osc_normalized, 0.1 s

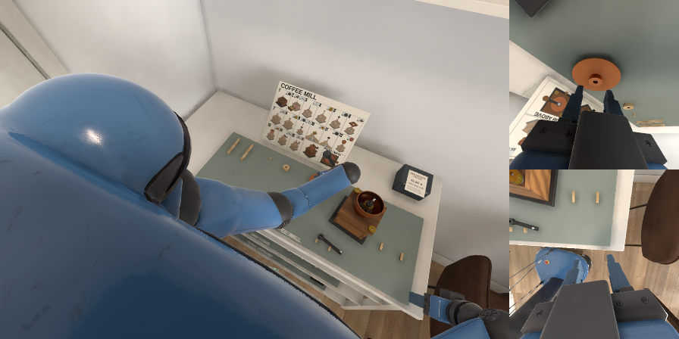R 415 -292 173, 23 11 -97, 43 -90 0, 47. L 641 157 63, 27 37 -89, -81 58 0, 40. Base. Camera 82 47 882, 40 37 -84, 67 -74 0

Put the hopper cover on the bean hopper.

[0.000, 0.000, 0.000, 0.000, 0.000, 0.000, 0.01, 0.001, 0.001, -0.045, 0.000, 0.000, 0.000, 0.14, 0.000, 0.000, 0.000]
